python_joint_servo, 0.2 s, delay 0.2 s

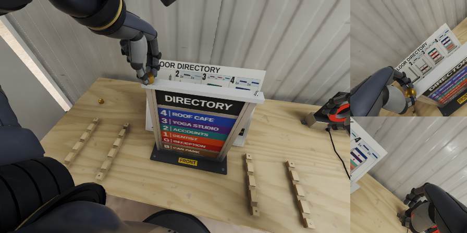R joints 103 76 -96 132 44 -57 57, 526 -267 234, 41 -3 -91, 90 20 39, 24, tips 15 27 124, 24 66 125, 7 67 125, -10 40 67, -21 39 59. L joints 132 59 -81 136 101 -101 82, 352 195 356, 0 0 -100, -100 -9 0, 17, tips 17 -34 124, 23 -66 125, 6 -67 125, -9 -35 64, -22 -42 51. Torso joints 576. Base. Head 23 50. Camera 121 30 544, 59 25 -76, 39 -92 0
right.servo_j([1.800, 1.332, -1.684, 2.308, 0.776, -0.998, 1.001])
right.gripper.move(0.024)
right.move_thumb(0.015, 0.027, 0.124)
right.move_index(0.024, 0.066, 0.125)
right.move_middle(0.007, 0.067, 0.125)
right.move_ring(-0.010, 0.040, 0.067)
right.move_little(-0.021, 0.039, 0.059)
left.servo_j([2.303, 1.024, -1.407, 2.369, 1.764, -1.756, 1.432])
left.gripper.move(0.017)
left.move_thumb(0.017, -0.034, 0.124)
left.move_index(0.023, -0.066, 0.125)
left.move_middle(0.006, -0.067, 0.125)
left.move_ring(-0.009, -0.035, 0.064)
left.move_little(-0.022, -0.042, 0.051)
torso.move(0.576)
base.move(0.000, 0.000, 0.000)
head.move(0.402, 0.868)

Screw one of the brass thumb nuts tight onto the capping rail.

right.servo_j([1.802, 1.334, -1.683, 2.307, 0.780, -0.997, 0.998])
right.move_ring(-0.010, 0.039, 0.066)
left.servo_j([2.256, 1.131, -1.374, 2.358, 1.805, -1.595, 1.055])
left.gripper.move(0.001)
left.move_thumb(0.019, -0.066, 0.108)
left.move_index(0.021, -0.049, 0.119)
left.move_middle(0.005, -0.050, 0.117)
left.move_little(-0.021, -0.041, 0.052)
torso.move(0.575)
